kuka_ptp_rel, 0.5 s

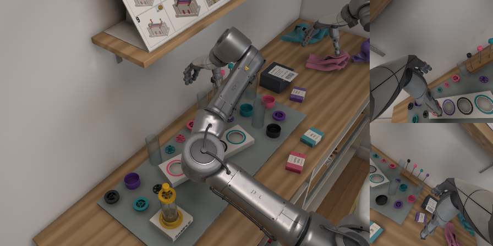R joints 28 88 21 123 91 -102 39, 479 -468 338, 0 0 -100, 100 0 0, 104, tips 9 -10 133, 25 112 135, 7 113 135, -11 113 131. L joints 103 31 -61 89 69 -98 76, 687 -48 338, 0 0 -100, -100 0 0, 104, tips 9 10 133, 25 -112 135, 7 -113 135, -11 -113 131. Torso joints 647. Base. Camera 92 702 1084, 50 -52 -69, -76 -64 -6

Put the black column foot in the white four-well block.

; hold
